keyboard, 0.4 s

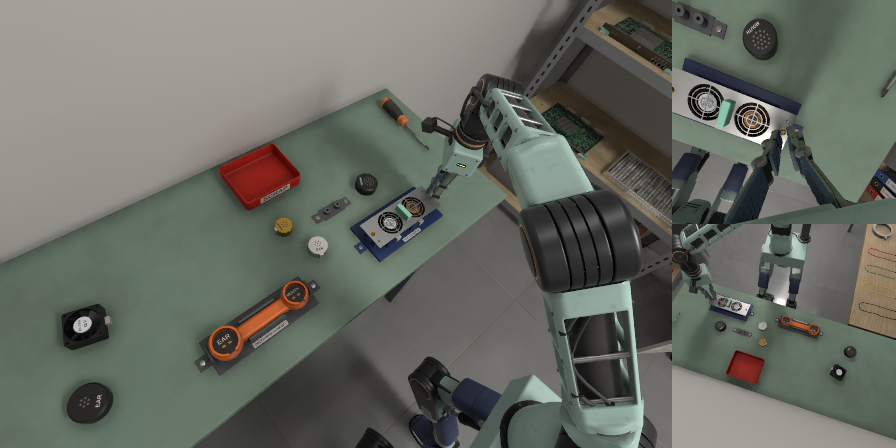R 337 666 523, -1 100 0, 23 0 97, 13. Base. Camera 722, 13 84 52, 99 -15 0

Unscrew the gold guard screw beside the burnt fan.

> a2 r1 s3 e51
